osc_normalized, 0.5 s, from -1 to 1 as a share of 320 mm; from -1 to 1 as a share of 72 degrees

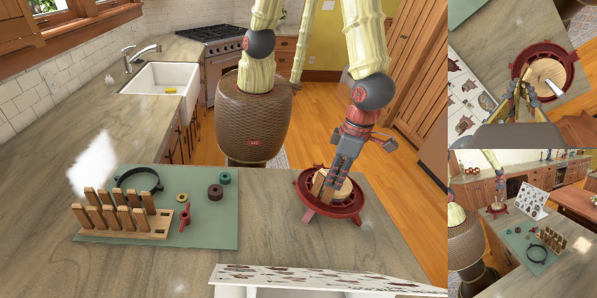R 552 195 171, 1 1 -100, -85 52 0, 10. Base. Camera 1028 -127 653, -79 -1 -62, -2 100 1

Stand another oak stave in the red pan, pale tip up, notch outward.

[0.001, -0.001, -0.008, 0.000, 0.000, 0.000, 1.00, 0.000, 0.000, 0.000]
